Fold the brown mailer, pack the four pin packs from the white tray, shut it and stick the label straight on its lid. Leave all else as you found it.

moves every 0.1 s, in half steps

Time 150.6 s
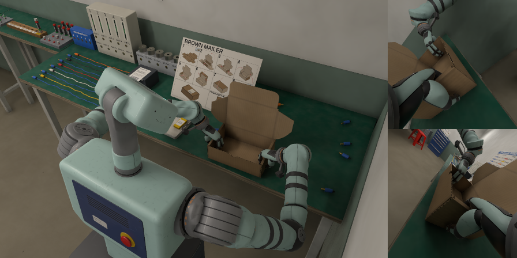C544 R558754452491599511438486577003t508533602i517546604m504552605e558724363 L509755480500600500407500537004t513467602i519452603m504449603e419695483

R526498530 L532500533
R523496536t508532480m500490495 L529500536
R522496537 L527500537
R520496535500502500500 L526500536501502502500
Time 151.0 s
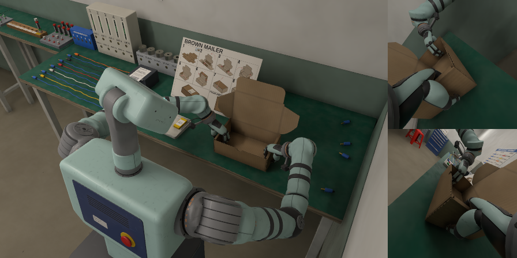C544 R565754460491599511439486578003t508533603i517546604m504551604e558720371 L517755489500600500408500539004t513467602i519452603m504449603e428696480

R519496531 L522500531
R515496527 L518500524
R509496519 L512500516502500499500t504470483i498518491
R503496513t505525487i500485492m500492497 L506500510t502477489i498514494m500505498
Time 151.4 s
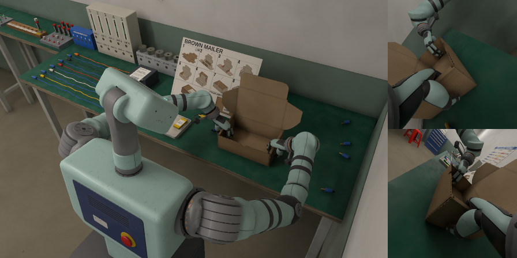C544 R569754466490599511440485579003t508533602i517546604m504552604e558716379 L521755495500600500408500540004t513467602i518452603m504449603e436696477

Rt502509497i500495498m500497499 L504500505t501491497i500505498m500502499
Rt501500500i501500500m500501500 Lt501500500i501500500m500499500
Rt501499500i502501500m500502500 Lt501501500i501499500m500498500
Rt501499499i501502500m500502500 Lt500501499i501498500m500498500
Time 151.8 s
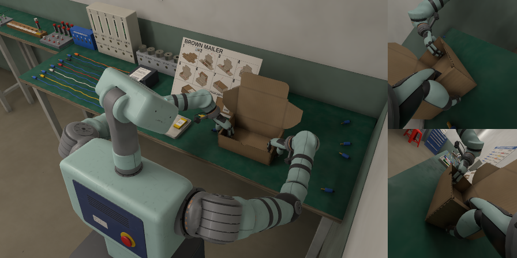C544 R569754466491599511440485579008t507530603i517547604m504553604e558715380 L521755496500600500408500540007t513470603i519451604m504448603e437696477

Rt501499499i500502500m500503500 L499500498t500501499i500498500m500497500
Rt501494500i500506500m500506500 Lt500507500i500493501m500494501
Rt503486501i500512501m500511501 Lt500514501i500486501m500490501
Rt504487502i501512501m500508501 Li499489501m500492501
